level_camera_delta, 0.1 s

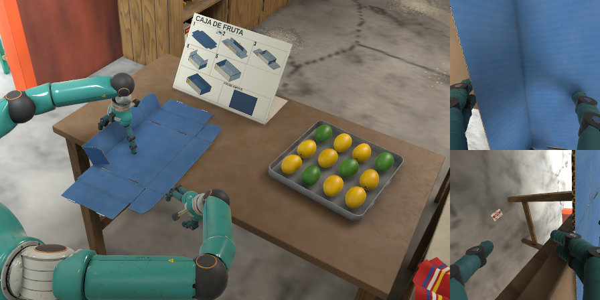R -93 1079 990, -49 70 52, -47 -71 52, 80, tips 0 -52 145, 12 42 147, -12 50 147. L -311 1004 1237, -17 98 13, 77 22 -60, 126, tips 0 73 146, 12 -74 147, -12 -74 147. Base. Camera 1839, 3 64 76, 100 -5 0

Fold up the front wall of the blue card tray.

R487471509492496492504t500500500i500509501m500500500 L500512499502499504500t500505498
